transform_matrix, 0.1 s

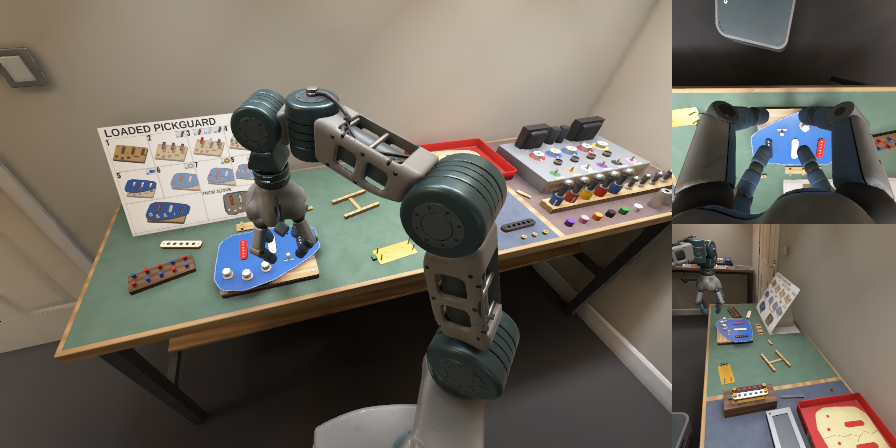R 430 247 169, 0 1 -100, 55 84 1, 60, tips 0 -40 157, 39 0 158, 0 40 158, -39 0 157. Base. Head -3 44. Camera 22 159 614, 72 -3 -69, -5 -100 0
matrix: -0.838 0.545 0.005 0.430 0.545 0.838 0.008 0.247 0.000 0.009 -1.000 0.169; gripper: 0.060; thumb: 0.000 -0.040 0.157; index: 0.039 0.000 0.158; middle: 0.000 0.040 0.158; ring: -0.039 0.000 0.157
base: 0.000 0.000 0.000
head: -0.046 0.767

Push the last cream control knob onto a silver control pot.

matrix: -0.838 0.545 0.000 0.418 0.545 0.838 -0.001 0.232 0.000 -0.001 -1.000 0.185; gripper: 0.061; middle: 0.000 0.040 0.157
head: -0.045 0.768
